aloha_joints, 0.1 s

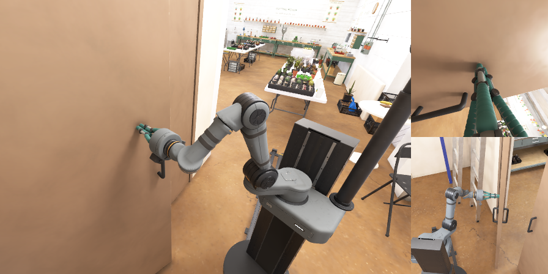R joints 35 -12 15 125 -132 83 8, 466 -496 1235, 6 -100 -7, 34 -4 94, 2. Torso joints 763. Base. Camera 766 172 1642, -60 -60 -52, -74 67 8
[0.610, -0.204, 0.256, 2.184, -2.310, 1.453, 0.143, 0.01, 0.763, 0.000, 0.000, 0.000]

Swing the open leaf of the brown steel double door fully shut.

[0.738, -0.198, 0.291, 2.122, -2.413, 1.293, 0.238, 0.01, 0.763, 0.000, 0.000, 0.000]
